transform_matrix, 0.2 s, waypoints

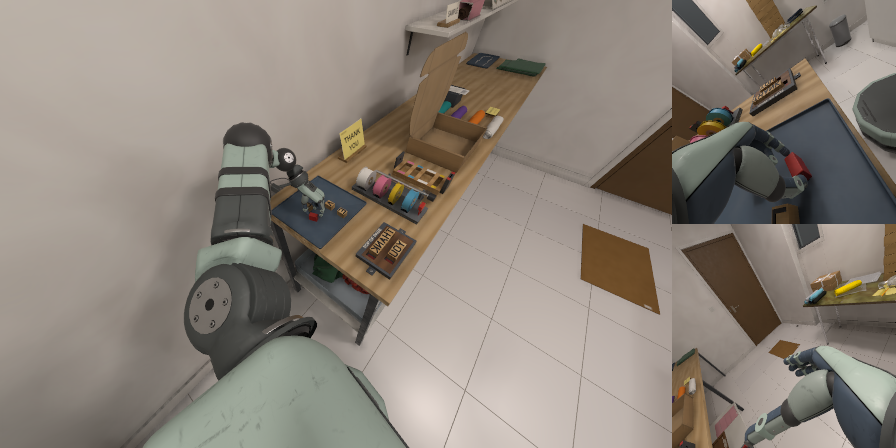R 460 -225 385, 68 65 -33, 61 -76 -24, 81, tips 13 -10 103, 18 89 104, 3 90 105, -11 90 102. L 375 499 33, -15 -11 -98, -53 85 -1, 19, tips 13 -17 104, 12 -61 105, 5 -37 62, -8 -33 55. Base. Head 49 51. Camera 102 59 621, 40 47 -78, 76 -65 0
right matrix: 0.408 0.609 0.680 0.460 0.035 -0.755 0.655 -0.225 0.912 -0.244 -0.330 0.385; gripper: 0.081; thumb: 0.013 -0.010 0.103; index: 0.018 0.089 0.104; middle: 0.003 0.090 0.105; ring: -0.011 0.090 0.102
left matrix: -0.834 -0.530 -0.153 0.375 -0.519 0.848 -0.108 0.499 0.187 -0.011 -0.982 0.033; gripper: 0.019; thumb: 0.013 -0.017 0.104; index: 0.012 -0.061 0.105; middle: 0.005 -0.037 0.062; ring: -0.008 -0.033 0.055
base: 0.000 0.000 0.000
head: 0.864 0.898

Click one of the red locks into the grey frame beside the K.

right matrix: 0.407 0.609 0.681 0.460 0.034 -0.755 0.655 -0.225 0.913 -0.243 -0.328 0.385
left matrix: -0.834 -0.530 -0.152 0.375 -0.519 0.848 -0.108 0.499 0.186 -0.011 -0.983 0.031; gripper: 0.013; thumb: 0.014 -0.022 0.103; index: 0.013 -0.056 0.104; ring: -0.008 -0.034 0.055
